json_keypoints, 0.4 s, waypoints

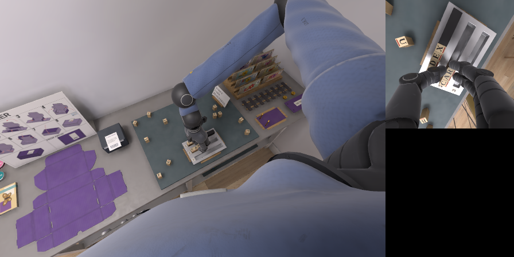R 462 -176 67, -3 -13 -99, -84 -53 10, 8, tips 0 -18 176, 15 7 177, -15 17 178. Head -19 60. Camera 120 -27 897, 46 -16 -87, -33 -95 0
{"arm": {"points": [466.1, -160.5, 186.1, 473.7, -168.7, 65.8, 450.3, -183.6, 68.5], "thumb": [0.0, -18.2, 176.3], "index": [15.2, 7.2, 177.0], "middle": [-15.2, 17.2, 178.3]}, "head": [-0.331, 1.055]}

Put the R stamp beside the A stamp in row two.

{"arm": {"points": [466.8, -160.7, 186.4, 476.3, -167.1, 65.7, 448.0, -185.1, 69.2], "thumb": [0.0, -21.6, 175.9], "index": [15.2, 10.7, 177.0], "middle": [-15.2, 20.5, 178.2]}, "head": [-0.331, 1.052]}
